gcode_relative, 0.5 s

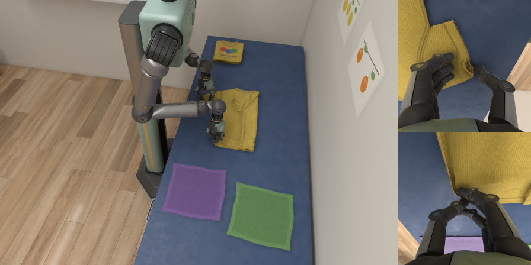R 295 -175 817, -3 -1 -100, 100 1 -3, 0, tips 0 -1 142, 23 -3 142, 0 14 149, -23 -4 141. L 191 147 799, 0 -1 -100, -100 0 0, 41, tips 0 31 145, 23 -29 146, 0 -29 146, -23 -29 146. Base. Camera 380 -1187 2071, -11 63 -77, 99 17 0

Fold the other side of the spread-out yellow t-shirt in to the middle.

T1 G91 G1 X0.3 Y0.2 Z-0.1
T2 G91 G1 X1.2 Y0.3 Z-1.3 A-0.3 B-0.1 C0.0 S37.4
T2 M100 (thumb) 0.0 -2.3 -0.4
T2 M100 (index) 0.0 1.5 -0.1
T2 M100 (ring) 0.0 0.7 -0.4
